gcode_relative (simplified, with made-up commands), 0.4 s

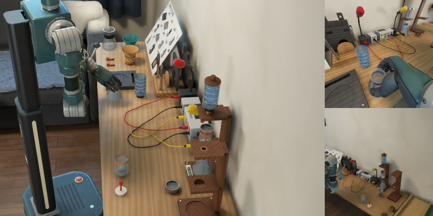R 351 101 855, 54 21 -82, 36 -93 0, 66, tips 15 6 124, 21 87 126, 4 87 125, -13 88 122, -28 90 109. Base. Camera -358 -1776 2175, 38 71 -59, 90 -44 4

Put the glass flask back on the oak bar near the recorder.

G91 G1 X0.0 Y0.0 Z0.0 A0.0 B0.0 C0.0 S50.6
M100 (thumb) 0.0 5.4 0.0
M100 (index) 0.0 -6.5 0.0
M100 (middle) 0.0 -6.5 0.1
M100 (ring) 0.0 -6.6 0.0
M100 (little) 0.1 -8.2 0.2
